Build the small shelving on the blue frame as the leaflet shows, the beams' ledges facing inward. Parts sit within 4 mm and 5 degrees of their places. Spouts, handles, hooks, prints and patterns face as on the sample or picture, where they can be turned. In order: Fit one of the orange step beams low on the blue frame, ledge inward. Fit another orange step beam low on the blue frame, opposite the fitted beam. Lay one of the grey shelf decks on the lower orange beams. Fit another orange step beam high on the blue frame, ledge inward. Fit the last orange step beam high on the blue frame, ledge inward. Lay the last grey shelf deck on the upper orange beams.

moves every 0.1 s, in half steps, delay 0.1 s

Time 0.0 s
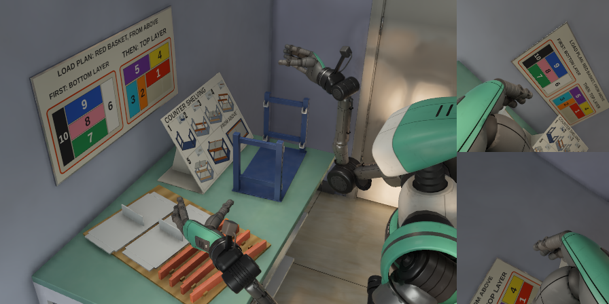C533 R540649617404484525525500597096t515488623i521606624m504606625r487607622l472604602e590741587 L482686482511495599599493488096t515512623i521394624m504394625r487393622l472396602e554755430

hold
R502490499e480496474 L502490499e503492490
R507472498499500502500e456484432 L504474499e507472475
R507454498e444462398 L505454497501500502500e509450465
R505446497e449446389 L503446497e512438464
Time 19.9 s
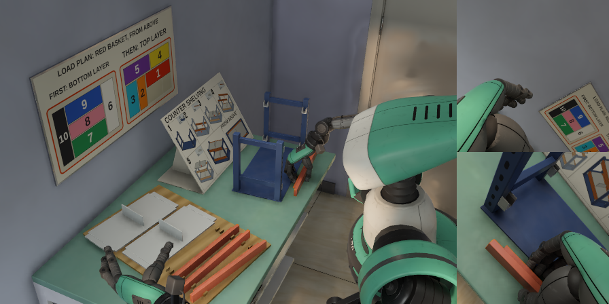C533 R560765621514599498403514520028t515525624i521568626m504568625r488568622l472571609e640681575 L452674431493495600600493507096t515512623i521394624m504394625r487393622l472396602e538738383

R521498551505506514500
R522498549503506513500t500501500i500498500r500499500l500498500
R520500543503504513500t500505499i500496499m500498499
R515500535503504511500t500502500i500499500m500498500
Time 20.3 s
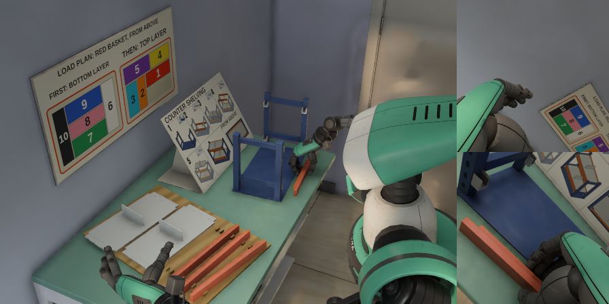C533 R564765631504600500403504524028t515525624i521568626m504568625r488568622l472571609e642686573 L452674431493495600600493507096t515512623i521394624m504394625r487393622l472396602e538738383

R509500521
Ri500501500
Rt500499500
hold
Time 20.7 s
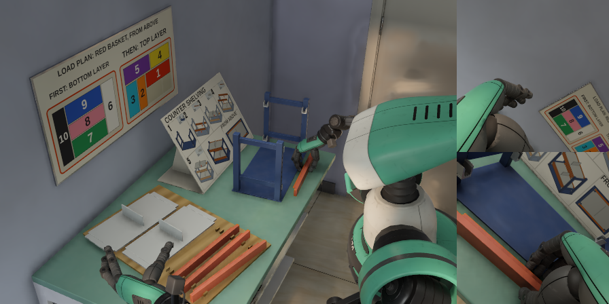C533 R567765636500600502403499526024t515527624i521566625m504566625r488567622l472569609e643689573 L452674431493495600600493507096t515512623i521394624m504394625r487393622l472396602e538738383

hold
R500500500t500505500i500495500m500495500r500494500l501494500
R500502500
R502504499i500495500m500495500r500494500l500494500
Ri500495500m500495500r500494499l500495500
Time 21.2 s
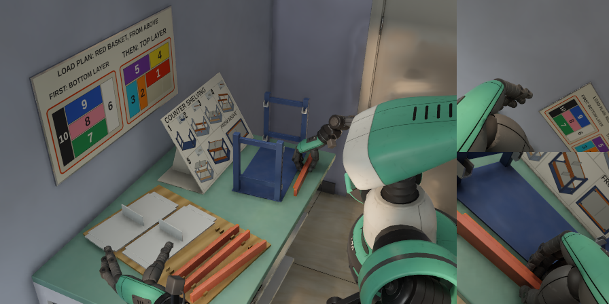C533 R567765635500600502403499526016t515531625i521562626m504562625r488562622l473563609e643689573 L452674431493495600600493507096t515512623i521394624m504394625r487393622l472396602e538738383

R504500499t500499500i500500499m500495500r500494500l500495500
Ri500501500m500494500r500495500l500494500
R502498499m500494500r500495500l500494500
R502500499m500494500r500494499l500495500
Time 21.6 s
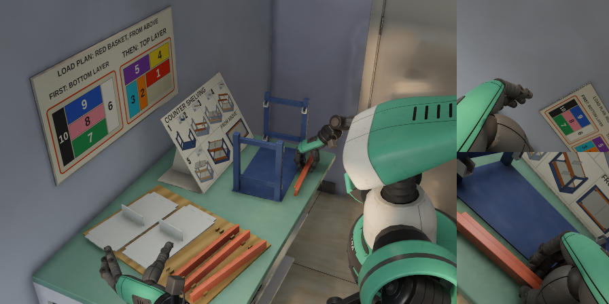C533 R567765635500600502403499526014t515530625i521562626m504555626r488556622l472556610e643689572 L452674431493495600600493507096t515512623i521394624m504394625r487393622l472396602e538738383

Rt500504499i500498499m500499499r500498499l500499500
Rt501510498i500496499m501500499
Rt501514496i500494498m501499498
Ri499495498m500497498r500498499
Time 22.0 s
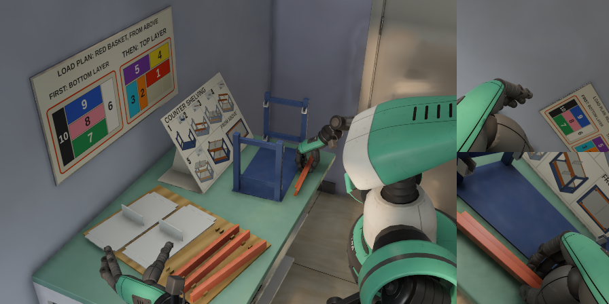C533 R567766635500600502403499526009t515533624i521560625m504554625r488554622l472555609e643689572 L452674431493495600600493507096t515512623i521394624m504394625r487393622l472396602e538738383

Rt500511497i499495499m500494498l500499500
R500492500
R498482499i500495499
R497470495499498498500
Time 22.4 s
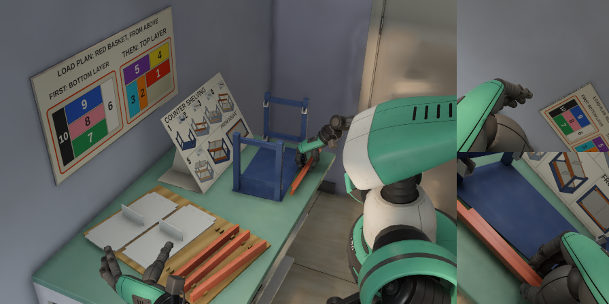C533 R567765635500600502403499526007t516534624i520559625m504553625r488553621l472554610e643689572 L452674431493495600600493507096t515512623i521394624m504394625r487393622l472396602e538738383

R490462491498498491500m500496498
R485458486497496487500
R480456482498494485500
R480456482496494482500
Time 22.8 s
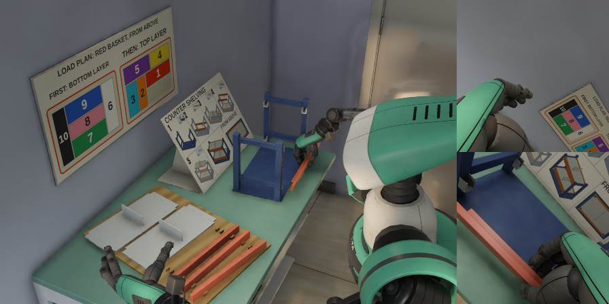C533 R565758633506600501403505524007t516534624i521558625m504553625r488553621l472554609e643685573 L452674431493495600600493507096t515512623i521394624m504394625r487393622l472396602e538738383

R482456483496494482500
R482458483496494484500
R485464486497496487500
R489474489497498489500
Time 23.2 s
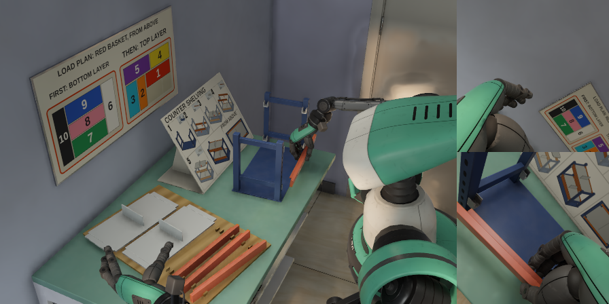C533 R561748629518598498404518519007t516534624i521558625m503553625r488553621l472554609e638678576 L452674431493495600600493507096t515512623i521394624m504394625r487393622l472396602e538738383

R493486494
Rt498511497m501496498
hold
hold
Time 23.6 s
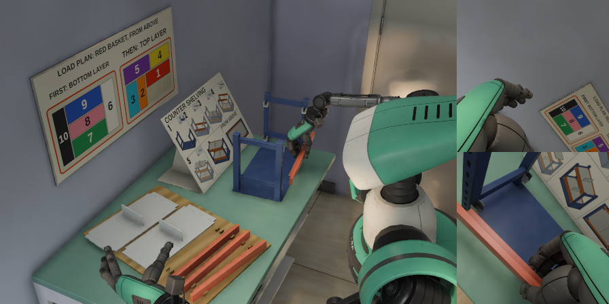C533 R560747629521598497404521519007t516534624i521558625m504553625r488553621l472554609e637677577 L452674431493495600600493507096t515512623i521394624m504394625r487393622l472396602e538738383

hold
R496498501498498499500
R491498504495498497500
R486498505493496494500
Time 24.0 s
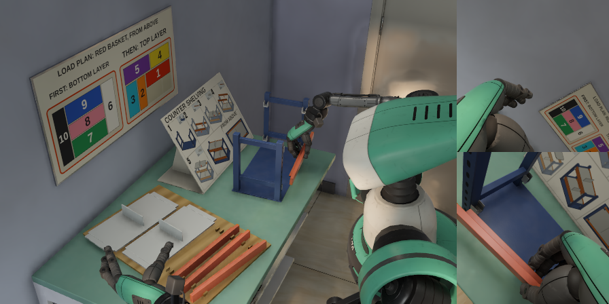C533 R560747629521598496404522518007t515534624i521558625m504554625r488553621l472554609e636677578 L452674430493495600600493507096t515512623i521394624m504394625r487393622l472396602e538738383

R486500505491496494500
R488498505491498495500
R489498503493498496500
R486500505497498497500
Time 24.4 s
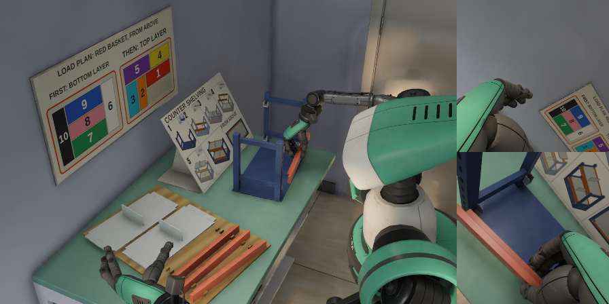C533 R557747630525596491405526514007t515534624i521558625m504554625r488553621l472554609e631678581 L452674431493495600600493507096t515512623i521394624m504394625r487393622l472396602e538738383

R484502506
R487504511
R488504513
R486506513500504500500
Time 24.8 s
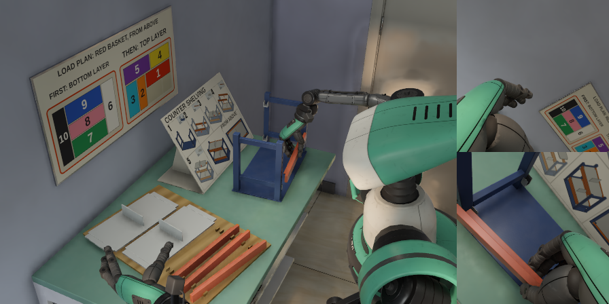C533 R554748632526596490405527514007t515534624i521558625m504554625r488553621l472554609e628678583 L452674431493495600600493507096t515512623i521394624m504394625r487393622l472396602e538738383

R485506508500506500500
R486508505500506500500
R489510501500506500500
R494516500
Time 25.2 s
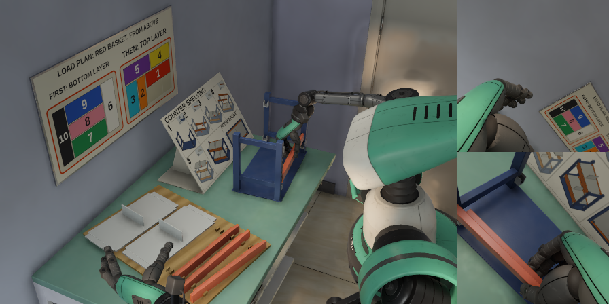C533 R552749633525596489405527517007t515534624i521558625m504554625r488553621l472554609e626679584 L452674431493495600600493507096t515512623i521394624m504394625r487393622l472396602e538738383

R498518499
R502516499e502506499
R503512497e505506497
R498508499e500506500
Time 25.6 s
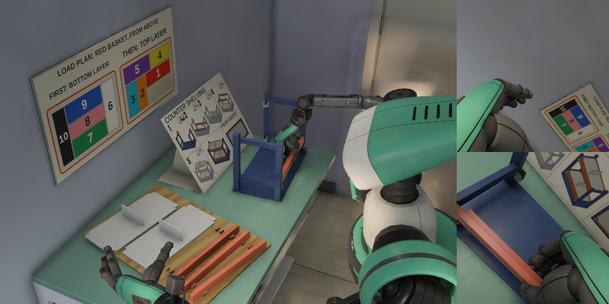C533 R552753633525596489405527518007t515534624i521558625m504554625r488553621l472554609e625679585 L452674431493495600600493507096t515512623i521394624m504394625r487393622l472396602e538738383

R493506502
R496506501
R500506500
hold
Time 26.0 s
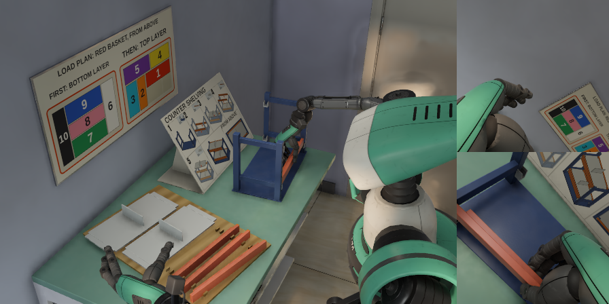C533 R551755633525596489405527518007t515533624i521558625m504553625r488553621l472554609e624680585 L452674431493495600600493507096t515512623i521394624m504394625r487393622l472396602e538738383

hold
hold
R500502500
R500506500502500501500t498508498i500497499m500497499
R500508500t499503499i500499499m500499499r500499500
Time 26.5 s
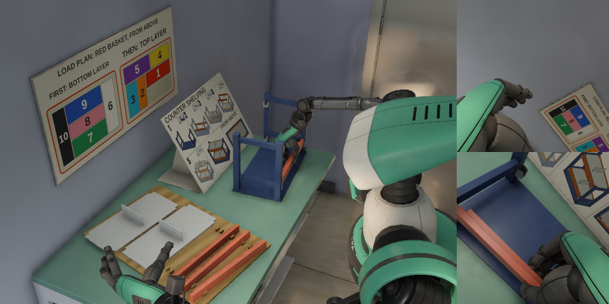C533 R551755633525596489405527518007t515533624i521558625m504553625r488553621l472554609e624680585 L452674431493495600600493507096t515512623i521394624m504394625r487393622l472396602e538738383

Rt500499500i500501500m500501500r500501500l500501500
Rt500499500i500502500m500502500r500502500l500502500
R498500499t500498500i500502500m500502500r500503500l500503500
Rt500498500i500503500m500503500r500503500l500503500
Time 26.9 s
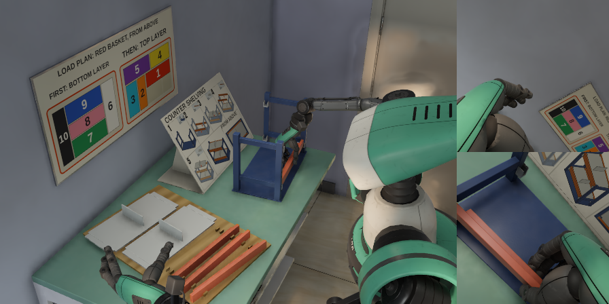C533 R551756633525596490405527518011t515531625i521560624m504555625r488555621l472556609e624680585 L452674431493495600600493507096t515512623i521394624m504394625r487393622l472396602e538738383

Rt500495499i500506500m500507500r500507500l500506500
Rt500492500i500509501m500513501r500512500l500510500
Rt500494500i500507501m500511500r500512501l499512500
Rt500498500i500503501l500510500
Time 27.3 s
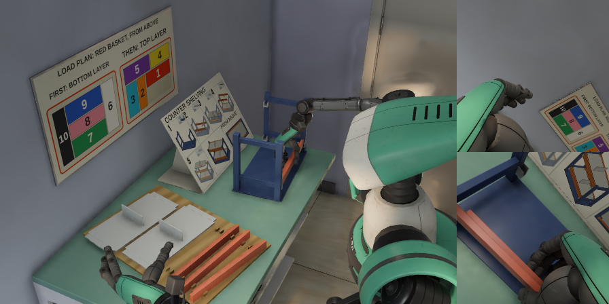C533 R551756633525596490405527518028t515524624i521568625m504567626r488566621l472566610e624680585 L452674431493495600600493507096t515512623i521394624m504394625r487393622l472396602e538738383

Rl501506500
R500492500r500501500
R500476500
R501454498499498502500
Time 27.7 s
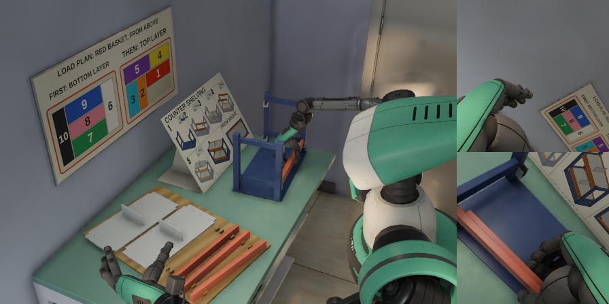C533 R551755633525596490405527518029t515525624i521569626m504569625r488569622l472572610e624680585 L452674431493495600600493507096t515512623i521394624m504394625r487393622l472396602e538738383

R497432495501494504500
R491416487504488507500t500501500i500498500r500498500l500497500
R485408479508480508500t500506499i500496499m500499500
R481404470510474511500t500501500i500499500m500500501
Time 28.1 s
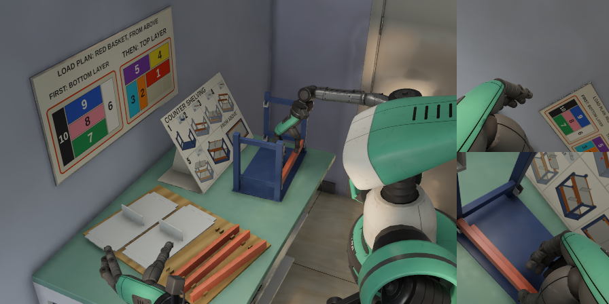C533 R549739631521598494403522512027t515526624i521567625m504569625r488568622l472570610e628678583 L452674431493495600600493507096t515512623i521394624m504394625r487393622l472396602e538738383

R478400467511468513500t500505499i500497499m500498500
R477404463513466514500t500499501i500501500
R475412460513464514500t500502500i500498500e504510499
R474426458511464511500t500498501i500501501
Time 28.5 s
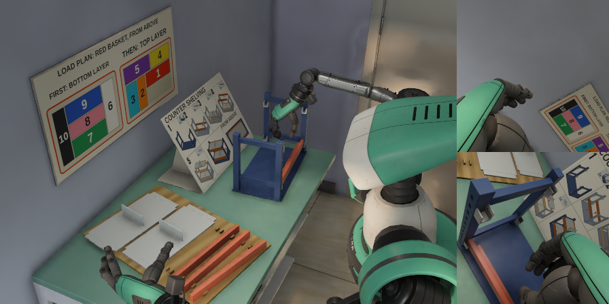C533 R545722625514599506401514493023t515528624i521565625m504567625r488567622l472569610e631678582 L452674431493495600600493507096t515512623i521394624m504394625r487393622l472396602e538738383

R472438457510462511500t500499500
R471454453508462508500
R472462451508460508500
R472468451508462508500
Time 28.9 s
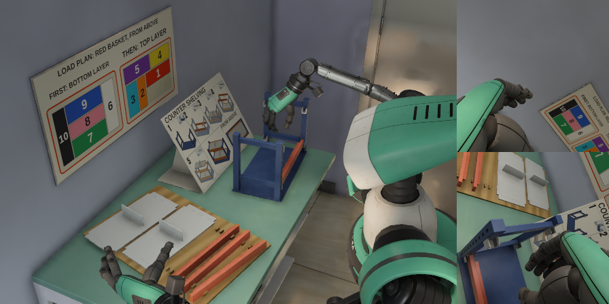C533 R538710616504599515405509469024t515527624i521566626m504567625r488567622l472569610e630680582 L452674431493495600600493507096t515512623i521394624m504394625r487393622l472396602e539738383

R472474451508462508500
R472482449508462508500
R471488447508460508500
R471492447509460506500
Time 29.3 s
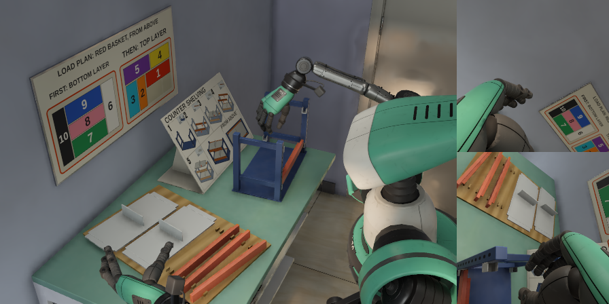C533 R531705605492597522419506442024t515527624i521566626m504567625r488567622l472569610e627681584 L452674431493495600600493507096t515512623i521394624m504394625r487393622l472396602e539738383

R471496445507460504500
R470500440508460500500
R471504438506460500500
R471508436507460498500
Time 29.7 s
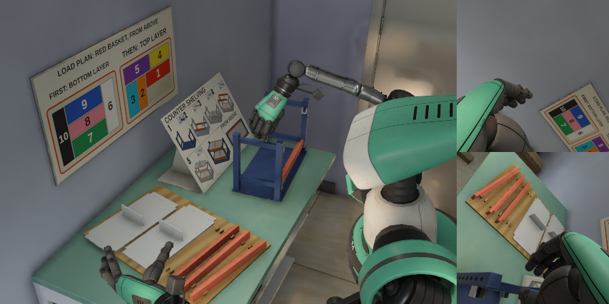C533 R525705593484596525438510422024t515527624i521566626m504567625r488567622l472569610e621681587 L452674431493495600600493507096t515512623i521394624m504394625r487393622l472396602e539738383

R472512435505460495500
R473514433505462495500
R473518433504462493500
R473520431504462493500
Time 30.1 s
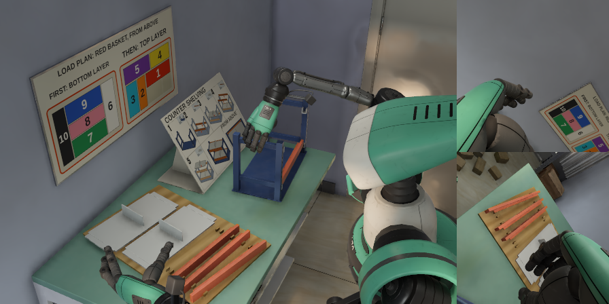C533 R519708581481595524459514410024t515527624i521566626m504567625r488567622l472569610e615681589 L452674431493495600600493507096t515512623i521394624m504394625r487393622l472396602e539738383

R472522428503460490500
R474524429503460490500
R474526429501462490500
R474528429501462490500
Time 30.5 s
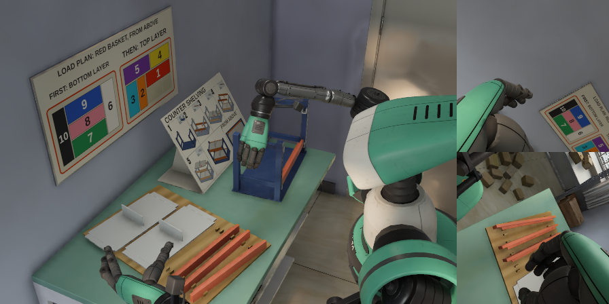C533 R513713565481596520489519402024t515527624i521566626m504567625r488567622l472569610e600682592 L452674431493495600600493507096t515512623i521394624m504394625r487393622l472396602e539738383

R474530429499462489500
R476530427499462489500
R476532427497462489500
R476532427497462489500
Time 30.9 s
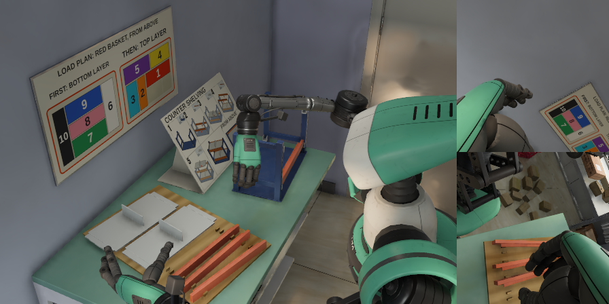C533 R508720550484598515517517403024t515527624i521566626m504567625r488567622l472569610e583684592 L452674431493495600600493507096t515512623i521394624m504394625r487393622l472396602e539738383

R474534427497464489500e417510484
R474534427497464489500
R474534427496462491500
R476536427496462491500
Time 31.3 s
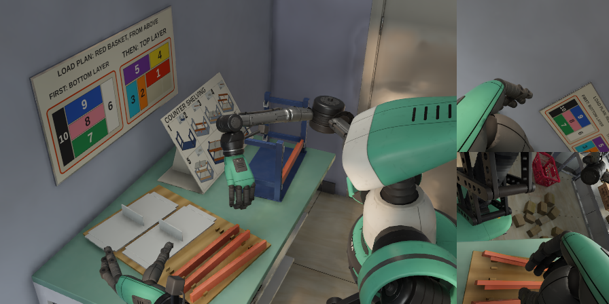C533 R503727535489599509543513410024t515527624i521566626m504567625r488567622l472569610e566687588 L452674431493495600600493507096t515512623i521394624m504394625r487393622l472396602e538738383

R476540427496462491500
R475542429496462491500
R475544429494462492500
R478554434494464492500
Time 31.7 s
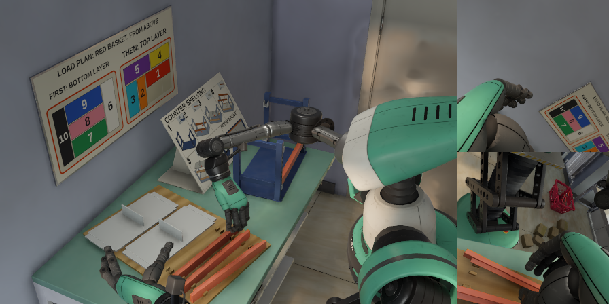C533 R498736520494600504566507425024t515527624i521566626m504567625r488567622l472569610e550692578 L452674431493495600600493507096t515512623i521394624m504394625r487393622l472396602e538738383

R481566441494468492500
R485566455496476493500
R491556471497484495500e473518468
R495536486499492498500
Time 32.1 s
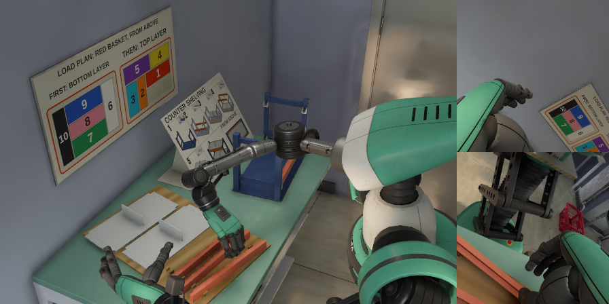C533 R495747510499600500578501437024t515527624i521566626m504567625r488567622l472569610e542697571 L452674430493495600600493507096t515512623i521394624m504394625r487393622l472396602e538738383

R499516496
hold
hold
hold
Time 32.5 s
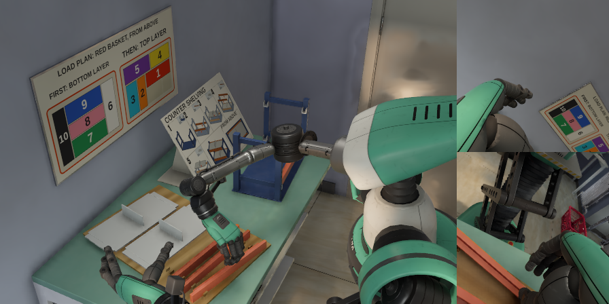C533 R495751509499600500579500439024t515527624i521566626m504567625r488567622l472569610e540698568 L452674431493495600600493507096t515512623i521394624m504394625r487393622l472396602e538738383

R500512500
R500528500
R500538500
R500540500
R500538500
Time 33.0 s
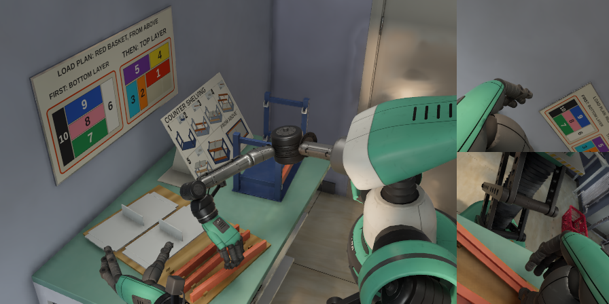C533 R494755509499600500579500439024t515527624i521566626m504567625r488567622l472569610e540700568 L452674431493495600600493507096t515512623i521394624m504394625r487393622l472396602e538738383

R500534500
R500528500
R500524500t500502500i500496499m500498500r500497500l500497500
R502514501t500505500i500493499m500495500r500495500l500494500
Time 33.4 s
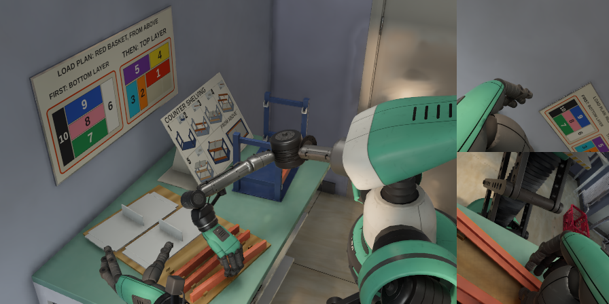C533 R494763509499600500579501439024t515527624i521566626m504567625r488567622l472569610e540703567 L452674431493495600600493507096t515512623i521394624m504394625r487393622l472396602e538738383

R502504499i500494500r500495500
Rt500504500i500501500m500495500r500494500l500494500
R502498499498500499500t500499500m500495500r500494500l500494500
R502500499m500495500r500494500l500494500
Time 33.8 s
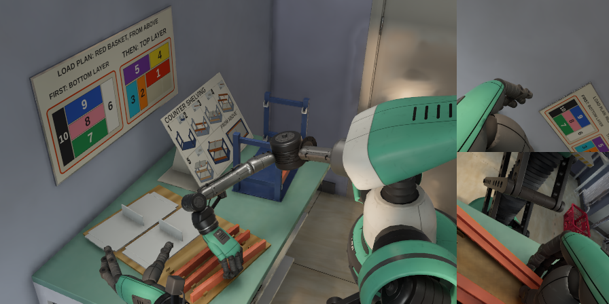C533 R495764509499600500579501439017t515530625i521563626m504561625r488560622l472562610e540704567 L452674431493495600600493507096t515512623i521394624m504394625r487393622l472396602e538738383

R503500497m500495500r500494500l500494500
Rt500505499i500499500m500500499r500499500l500500499
Rt501511497i500496499
Rt501516496i500494498m500500499
